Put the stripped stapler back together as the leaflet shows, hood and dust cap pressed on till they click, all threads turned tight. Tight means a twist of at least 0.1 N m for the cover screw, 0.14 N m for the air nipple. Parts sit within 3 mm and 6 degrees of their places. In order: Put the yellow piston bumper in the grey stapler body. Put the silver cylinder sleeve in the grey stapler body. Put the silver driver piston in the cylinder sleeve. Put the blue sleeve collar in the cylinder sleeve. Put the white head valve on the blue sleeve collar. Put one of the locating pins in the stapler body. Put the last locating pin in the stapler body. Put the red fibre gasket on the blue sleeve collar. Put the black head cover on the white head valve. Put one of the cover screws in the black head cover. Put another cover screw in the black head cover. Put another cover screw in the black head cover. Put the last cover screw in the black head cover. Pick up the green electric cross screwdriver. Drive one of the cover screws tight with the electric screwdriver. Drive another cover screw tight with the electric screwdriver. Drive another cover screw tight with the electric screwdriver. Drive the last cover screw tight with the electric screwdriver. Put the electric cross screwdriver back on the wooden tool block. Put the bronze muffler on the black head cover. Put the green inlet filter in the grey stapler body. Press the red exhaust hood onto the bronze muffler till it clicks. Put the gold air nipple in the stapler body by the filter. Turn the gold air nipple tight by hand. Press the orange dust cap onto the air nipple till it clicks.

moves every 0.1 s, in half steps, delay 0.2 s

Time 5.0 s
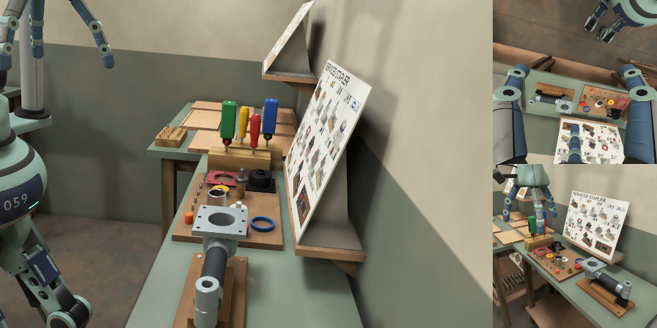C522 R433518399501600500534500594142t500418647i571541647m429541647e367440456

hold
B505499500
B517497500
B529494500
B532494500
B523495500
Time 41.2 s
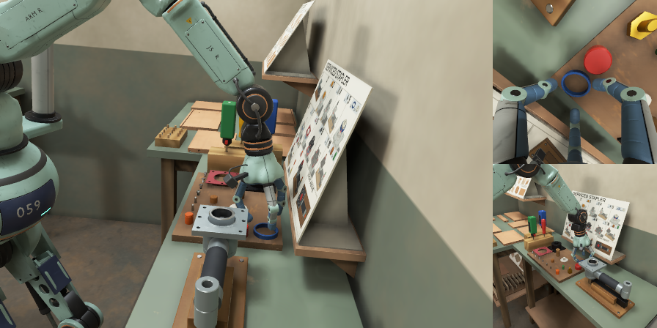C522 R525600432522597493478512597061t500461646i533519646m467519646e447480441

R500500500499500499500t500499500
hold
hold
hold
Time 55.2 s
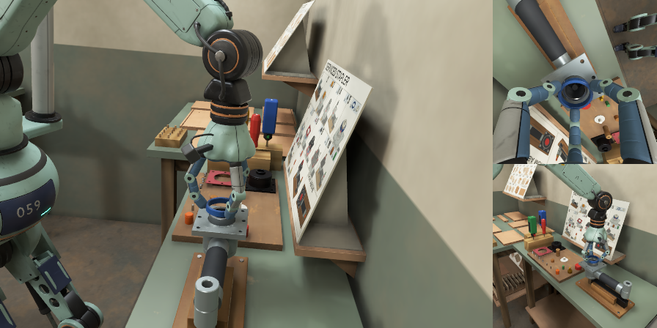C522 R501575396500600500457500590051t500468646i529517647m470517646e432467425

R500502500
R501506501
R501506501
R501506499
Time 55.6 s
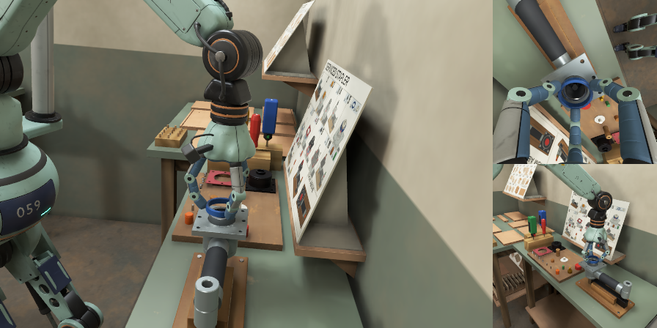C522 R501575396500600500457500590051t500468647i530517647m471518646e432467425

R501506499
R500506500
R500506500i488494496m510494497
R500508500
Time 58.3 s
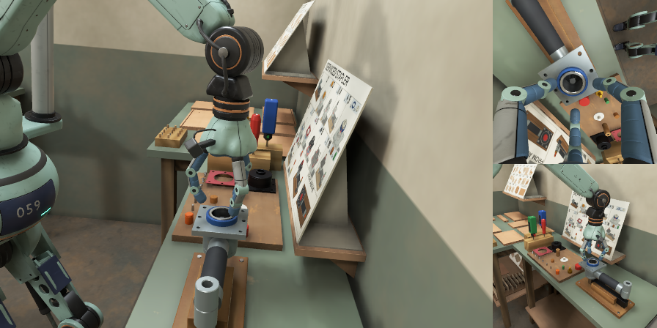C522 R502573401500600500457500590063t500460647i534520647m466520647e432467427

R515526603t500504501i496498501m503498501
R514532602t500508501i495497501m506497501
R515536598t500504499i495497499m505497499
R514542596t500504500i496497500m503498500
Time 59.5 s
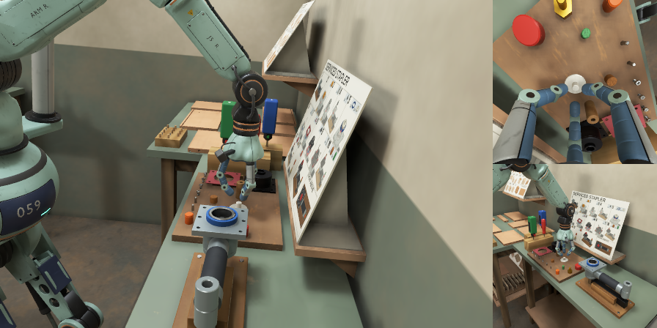C522 R510598457499600500457500590026t500479647i518511647m481511646e445477451

R500500500
hold
hold
R500506500
R501512499
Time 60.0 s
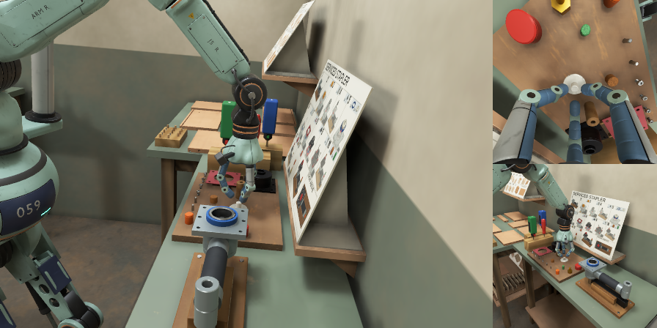C522 R510600457500600500457500590024t500480647i517510647m482510646e446478451

R501518499
R500520500
R500518500
R500514500
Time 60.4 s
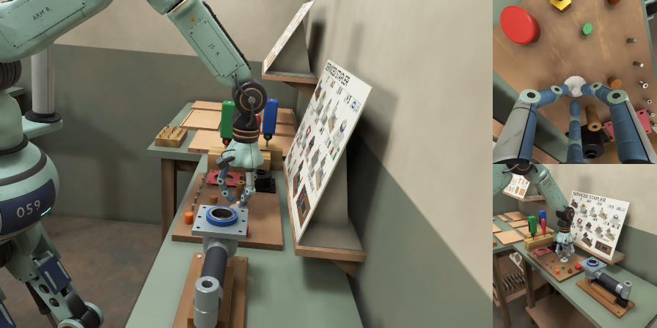C522 R510602457500600500457500590024t500480647i517510647m483510647e447480451

R500510500
R500506500
hold
hold
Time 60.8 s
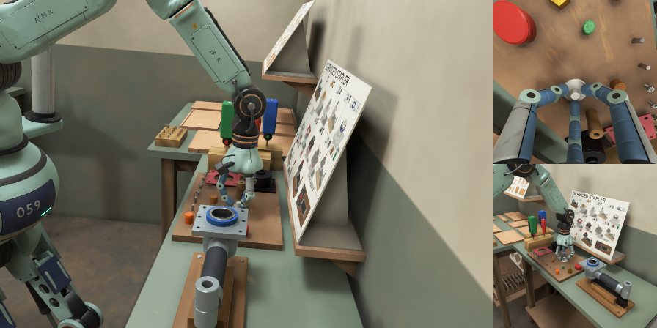C522 R510605457500600500457500590024t500480647i517510647m483510647e448481451

Rt500505500i496497500m504498500
hold
Rt500505500i495497500m504497500
Rt500505500i495497500m504497500
Rt500505500i495498500m504497500
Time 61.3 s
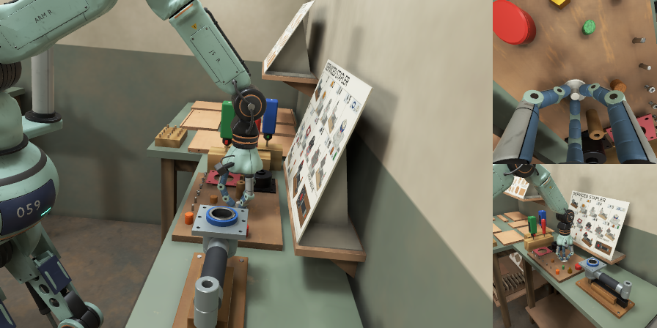C522 R510605457500600500457500590016t500484647i514508647m485509647e448482451

Rt500503500i499500500m505498500
Rt500503498i496498497m504498498
Rt500506497i491495495m508496495
Rt500506497i490494495m508495495
Rt500506497i491495495
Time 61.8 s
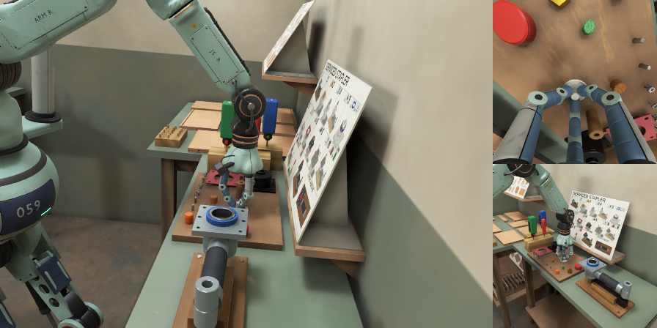C522 R510605457500600500457500590011t500487647i512507647m488507648e448482451

Rm507496496
hold
Ri492496496
hold
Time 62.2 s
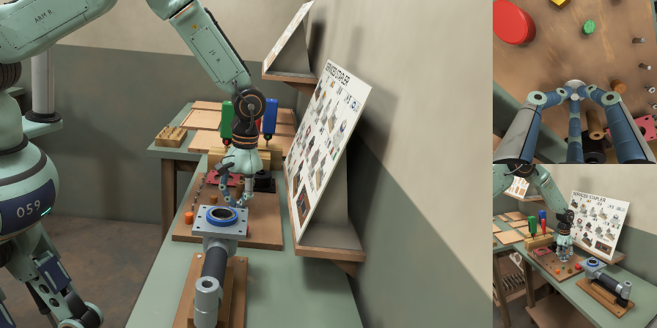C522 R510605457500600500457500590009t500488647i511506647m488506647e448482451

hold
R500480500i492495495m509495495
R499460496t500506497i491495495
R496442479
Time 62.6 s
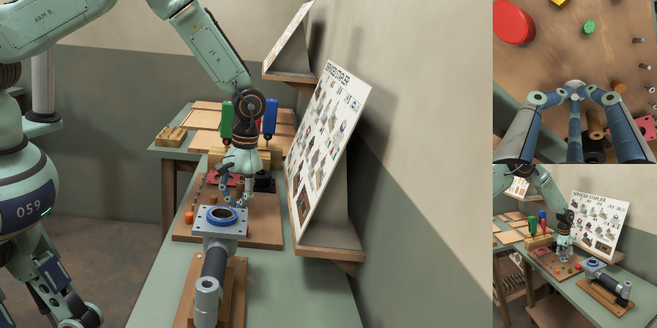C522 R510605457499600500457500590009t500488647i511506647m488507647e448482451

R493434459
R492432438t500507496i491495495
R489436424m509495495
R486440412i490494495
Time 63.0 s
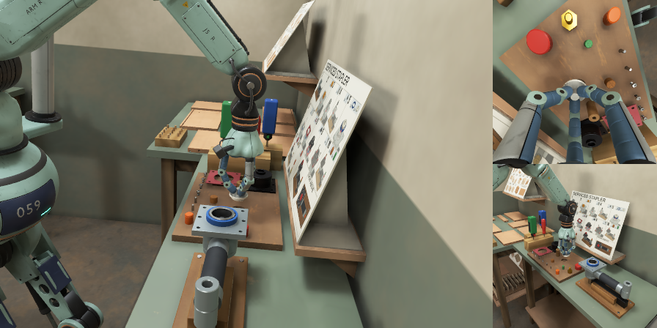C522 R509592451500600500457500590009t500488646i511506646m488506646e443474449

R486446409t500508496i489494494m511494494
R488452408
R488454405
R486458404
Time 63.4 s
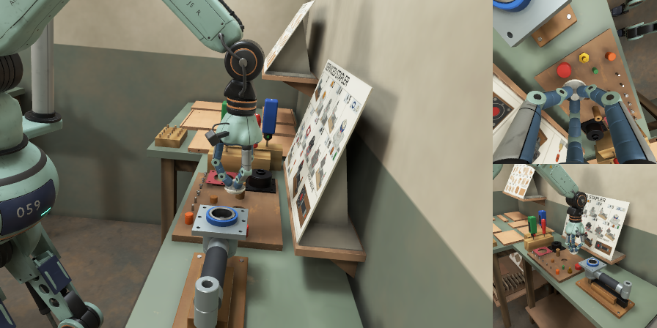C522 R506579431500600500457500590009t500488646i511506646m488506646e436467440

R486464404
R486474401
R488484408
R490502431
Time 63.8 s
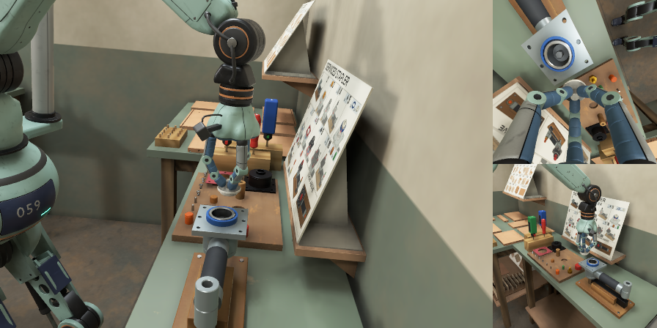C522 R503570410500600500457500590009t500488646i511506646m489506646e431464432

R493518462
R497516483
hold
hold
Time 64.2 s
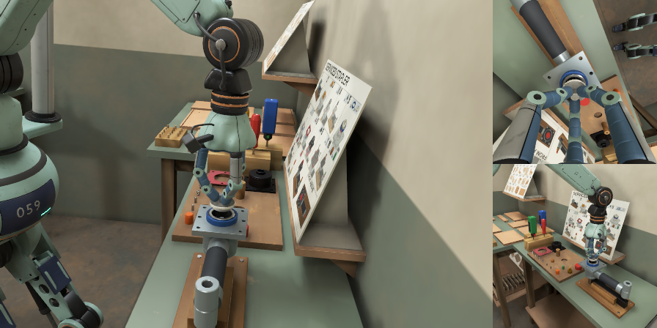C522 R501571396500600500457500590009t500488646i511506646m489506646e431466426

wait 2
R501502501
R501506501
R500508500
R500506500
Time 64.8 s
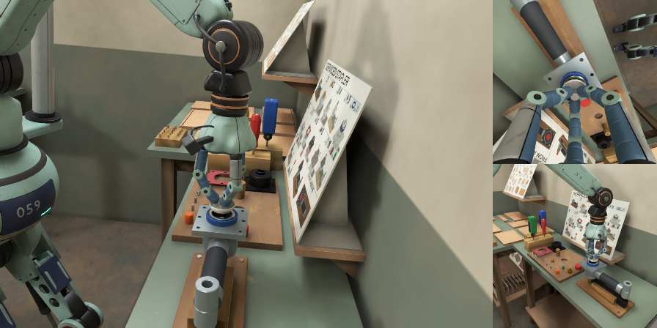C522 R501572396500600500457500590009t500488646i511506646m489506646e431466426

R500506500
R500506500
R500506500
R500508500
